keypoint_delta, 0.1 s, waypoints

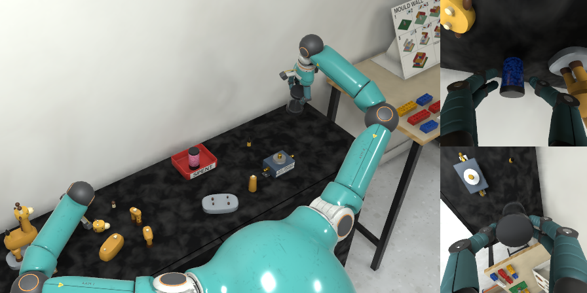R 278 1041 1438, -2 95 30, -32 -29 90, 46, tips 0 -32 145, 12 32 147, -12 32 147. L -464 1239 1052, -43 83 35, -63 0 -77, 52, tips 0 35 146, 12 -34 147, -12 -34 147. Base. Camera 1299, 1 67 75, 100 -1 0

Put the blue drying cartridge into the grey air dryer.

R500500500495495513505504487t500526491i500478494m500479495 L500501500502499503496499496t500500500i500499500m500500500 B500500500
